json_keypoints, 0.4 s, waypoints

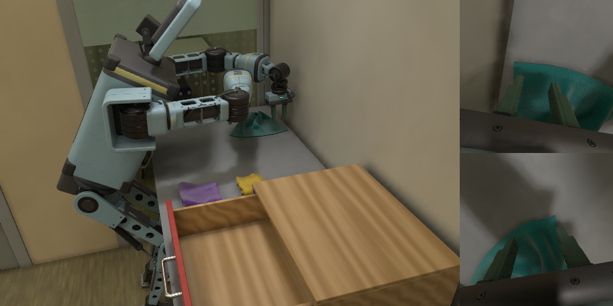R 454 130 72, 0 0 -100, -85 53 0, 56. L 642 128 73, 0 0 -100, -99 -12 0, 36. Base. Camera 198 -1379 793, 12 86 -50, 98 -17 -5
{"right": {"points": [454.2, 129.7, 192.4, 486.1, 110.1, 72.2, 421.5, 150.2, 72.6]}, "left": {"points": [642.0, 128.0, 192.7, 614.6, 125.0, 72.6, 670.2, 131.9, 72.8]}, "base": [0.0, 0.0, 0.000]}

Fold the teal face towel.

{"right": {"points": [456.8, 137.7, 141.0, 480.2, 123.5, 20.8, 432.7, 153.0, 21.1]}, "left": {"points": [640.4, 134.9, 135.4, 612.9, 132.1, 15.3, 668.6, 138.5, 15.4]}, "base": [0.2, 0.1, 0.000]}
